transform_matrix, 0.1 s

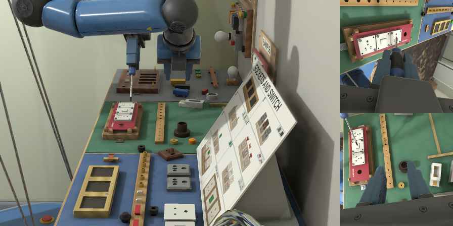R 510 -175 180, 0 67 -75, 100 0 -1, 37. L 388 38 150, -1 -67 -74, -14 -73 66, 22. Base. Camera 487 -1382 510, 0 94 -34, 100 0 1
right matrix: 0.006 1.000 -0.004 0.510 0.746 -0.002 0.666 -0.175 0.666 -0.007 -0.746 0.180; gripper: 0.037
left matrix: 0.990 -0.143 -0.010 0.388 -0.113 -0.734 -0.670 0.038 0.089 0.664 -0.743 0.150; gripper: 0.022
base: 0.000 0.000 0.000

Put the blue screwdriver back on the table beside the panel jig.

right matrix: 0.006 1.000 -0.004 0.507 0.745 -0.002 0.667 -0.172 0.667 -0.007 -0.745 0.180
left matrix: 1.000 -0.020 0.005 0.390 -0.010 -0.708 -0.706 0.046 0.018 0.706 -0.708 0.146; gripper: 0.000
